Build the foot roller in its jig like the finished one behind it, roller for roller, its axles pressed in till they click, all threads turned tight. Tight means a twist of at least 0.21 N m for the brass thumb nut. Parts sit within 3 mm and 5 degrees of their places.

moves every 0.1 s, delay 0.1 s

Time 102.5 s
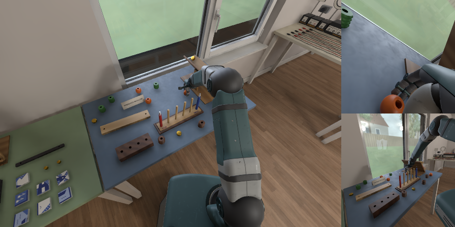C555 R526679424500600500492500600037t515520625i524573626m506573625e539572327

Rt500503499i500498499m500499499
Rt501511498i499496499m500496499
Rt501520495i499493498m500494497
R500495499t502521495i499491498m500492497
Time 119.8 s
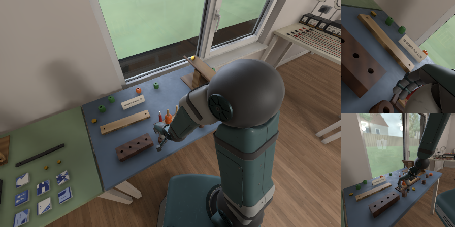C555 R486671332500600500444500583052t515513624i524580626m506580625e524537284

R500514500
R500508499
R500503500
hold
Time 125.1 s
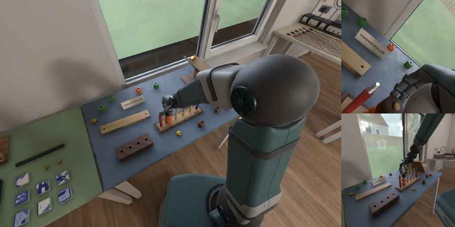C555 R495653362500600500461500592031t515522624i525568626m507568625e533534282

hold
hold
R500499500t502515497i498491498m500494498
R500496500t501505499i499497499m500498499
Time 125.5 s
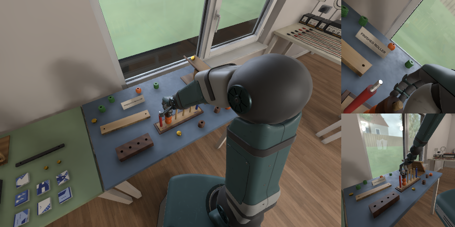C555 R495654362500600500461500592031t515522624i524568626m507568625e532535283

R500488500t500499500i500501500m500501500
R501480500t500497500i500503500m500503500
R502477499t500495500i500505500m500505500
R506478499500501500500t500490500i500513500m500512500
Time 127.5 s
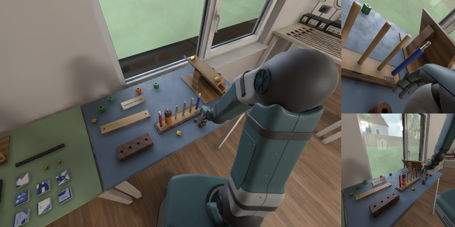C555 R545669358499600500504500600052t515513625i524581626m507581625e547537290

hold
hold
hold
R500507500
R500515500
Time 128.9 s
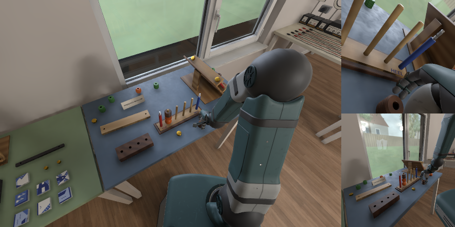C555 R545677358500600500504500600050t515514625i524580626m507580625e547542299

Rt500505500i500494500m500494500
Rt500504500i500494500m500494500
Rt500504500i500493500m500494500
Rt500504500i500493500m500494500
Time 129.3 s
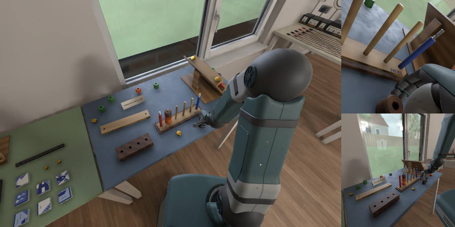C555 R545677358500600500504500600037t515521625i524573626m507573626e547542299

Rt500503499i500497499m500498499
Rt501512497i499495498m500495498
Rt501520495i499492497m499493497
R500495500t502521495i499490498m499491497
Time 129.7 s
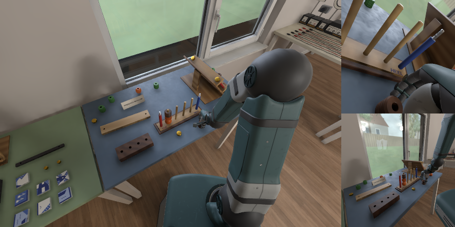C555 R545677358500600500504500600033t515522624i524570626m507569625e547542299

R500487500i499489498
R499478501
R497469502500499500500i498489497m500491497
R492461505500498500500
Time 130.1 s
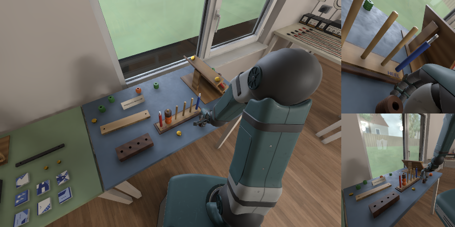C555 R545674358500600500504500600031t515524624i525569626m506569625e547539294

R487455509500496500500
R481453513500495500500
R477455515500494500500
R473457517500494500500
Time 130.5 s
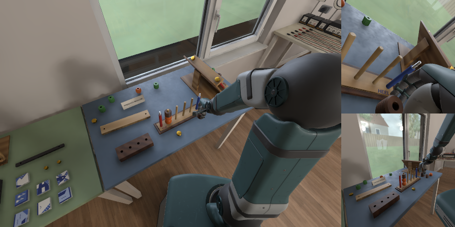C555 R540654362500600500498500600031t515523624i524569625m506569625e545532279

R470459519500493500500
R469463520500493500500
R470468519500494500500
R474474516500495500500
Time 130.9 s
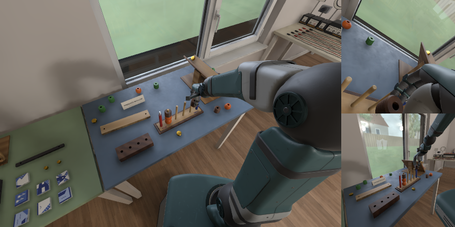C555 R528637370500600500489500599030t515523624i524569625m506569625e543531272

R480482512500496500500
R486489507
R492494504500499501500
R496497502
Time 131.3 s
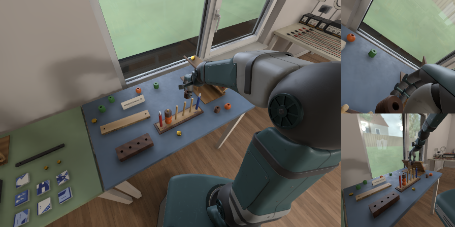C555 R520629375500600500483500598030t515523624i524569625m506569625e542531273

hold
hold
hold
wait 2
R500512500
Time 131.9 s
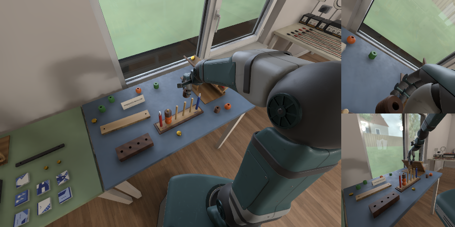C555 R519628375500600500483500598030t515523624i524569625m506569625e542531273

R500524500
R500527500
R500523500
R500518499
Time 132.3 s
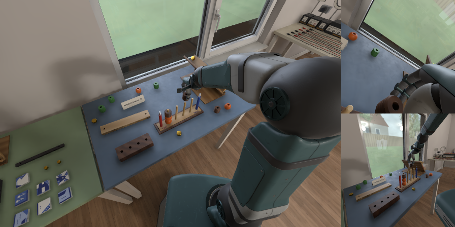C555 R519636375500600500483500598030t515523624i524569625m506569625e541532277

R500513500
R500512500
R499514500
R499519500500499500500
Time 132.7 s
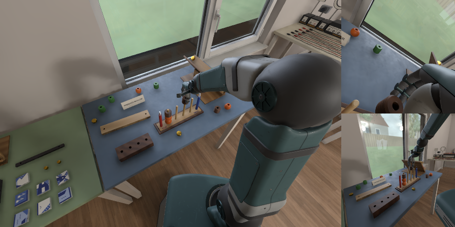C555 R519642375499600500482500598030t515523624i524569625m506569625e540533281

R499524500
R499532499
R499538499
R499540500
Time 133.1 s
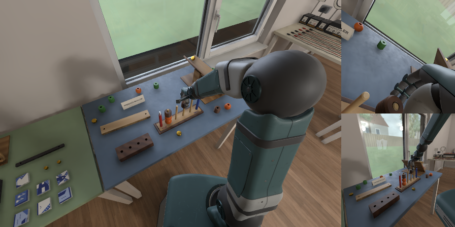C555 R518653375500600500482500598030t515523624i524569625m506569625e539536288

R500537500
R500528500
R500519500
R500509500
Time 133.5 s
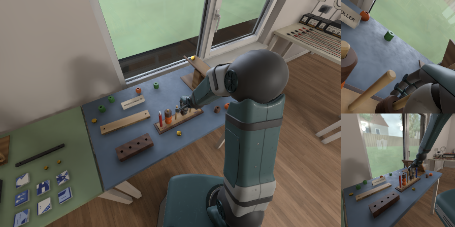C555 R518668375500600500482500598030t515523624i524569625m506569625e537542299

hold
hold
R501499500t501515496i498492498m500494498
R501496500t500505499i499497499m500498499
R501488500t500499500i500501500m500501500
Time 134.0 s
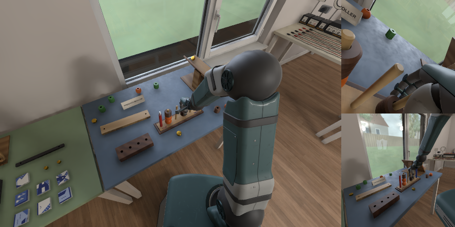C555 R518670375500600500482500598031t515523624i524569625m506569625e536544300

R500478500t500497500i500503500m500503500
R500466500t500495500i500505500m500505500
R500456500t500490500i500511500m500512500
R500455499t500492500i500509500m500509500
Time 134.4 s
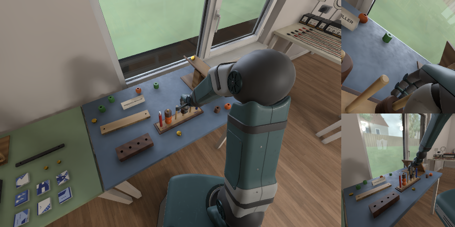C555 R518661375500600500482500598037t515520624i524572625m506572625e538539294

R501460500500500500500t500496500i500505500
R507467502500501500500
R515472504500504500500
R528476506500507500500
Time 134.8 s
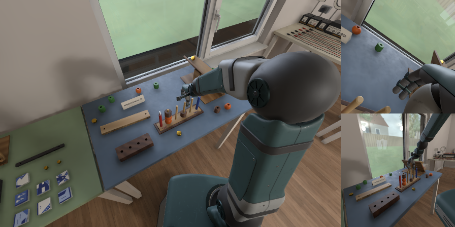C555 R520644376500600500482500598053t515513624i524581626m506581625e540534282

R541480509500509500500
R549485511500511500500
R553490512500512500500
R554495512500512500500
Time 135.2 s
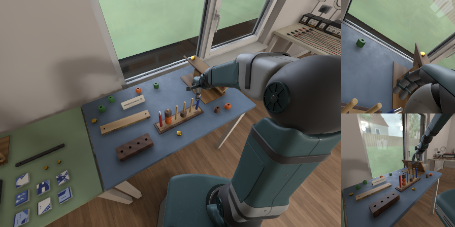C555 R532636378499600501493499600052t515513624i524581626m506581625e544532278

R555499511500511499500
R556504511500511499500
R557508512500511500500
R555513512500511500500
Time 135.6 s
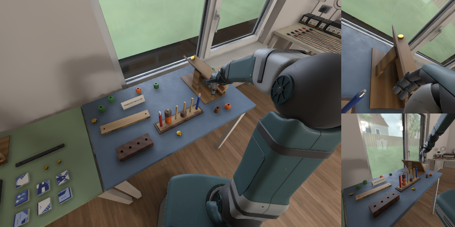C555 R556635384499600500512500599052t515513624i524581626m506581625e549533281

R553517511500510499500
R551523509500509499500
R547530509500508499500
R541537508501507499500
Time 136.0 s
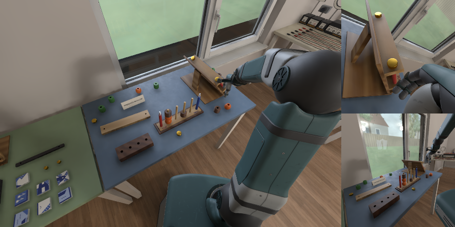C555 R577641389499600500526500596052t515513624i524581626m506581625e556538290

R534542506501506500500
R523545503500504500500
R514544502
R507535501
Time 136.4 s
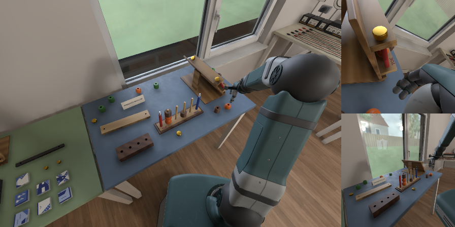C555 R591658392499600500534500594052t515513624i524581626m506581625e563546302

R503524500
R501514499501500500500
R500507499
R499503500
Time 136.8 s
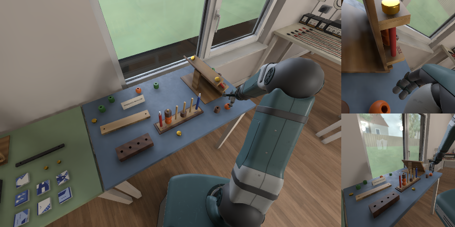C555 R593670392500600500535500594052t515513624i524581626m506581625e566552308

hold
R500500500
hold
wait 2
R499509501
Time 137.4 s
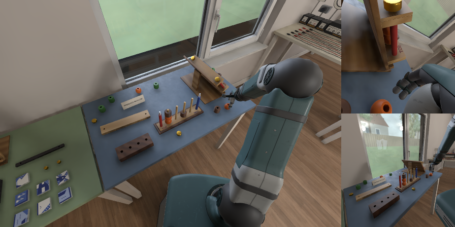C555 R593671392500600500535500594052t515513624i524581626m506581625e566552308

R499519502
R499522502
R500519501
R500511500
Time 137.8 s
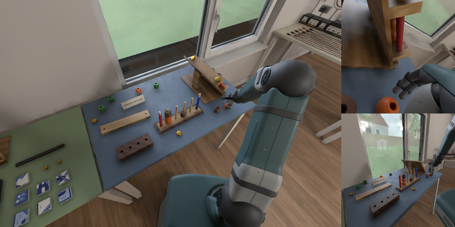C555 R593677393500600500535500594052t515513624i524581626m506581625e567556311

hold
hold
hold
Rt500507500i500495500m500495500
hold
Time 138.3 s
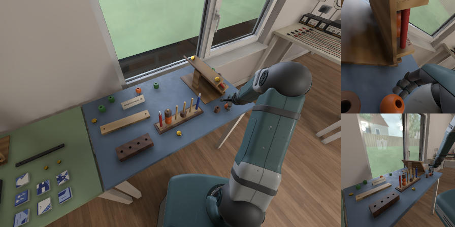C555 R593679393500600500535500594052t515513624i524581626m506581625e568558313

Ri500495500m500495500
Rt500504500i500495500m501495500
Rt500504500i500495500m501495500
Rt500504500i500494500m500495500
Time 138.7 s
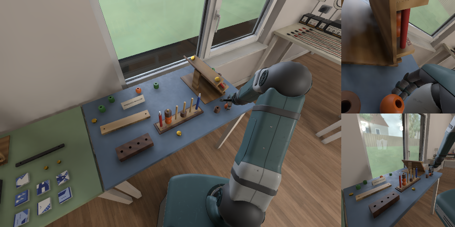C555 R593679393500600500535500594040t515520624i524575626m506575625e568558313

Rt500499500i500499500m500495500
Rt500501500i500498500m500499500
Rt501509498i499496499m500497499
Rt501517496i499492498m500495498
hold
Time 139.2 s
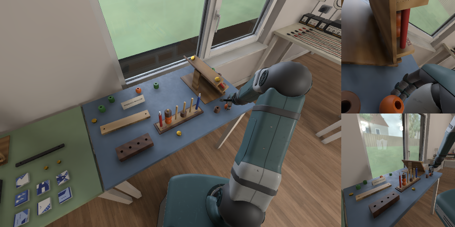C555 R593679393500600500535500594035t515521625i524572626m507571626e568558313

Rt501515497i499492498m500493498
R500495500i499491498
R500487499
R495476497500499500500t502516497
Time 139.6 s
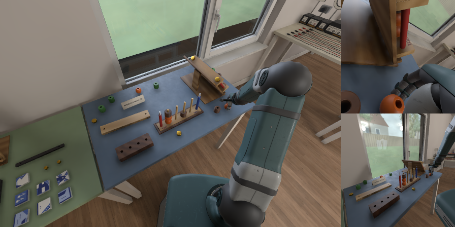C555 R593679393500600500535500594033t515522624i524571625m507570625e567557312

R486468494500498500500
R474464489500496500500m499493497
R465464485500494500500t502517496i499491498m499492497
R459465482499493500500t502519495i498490498m499491497
